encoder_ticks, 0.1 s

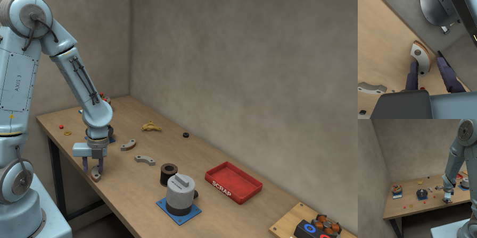R joints -33 16 -32 146 4 28 108, 332 11 27, -4 -7 -100, -84 55 0, 37. Torso joints 431. Camera -22 -714 633, 62 64 -46, 75 -66 9
1668,2227,1681,3708,2089,2361,3281,37,431

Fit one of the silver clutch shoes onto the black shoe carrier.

1685,2241,1697,3715,2115,2337,3267,37,431
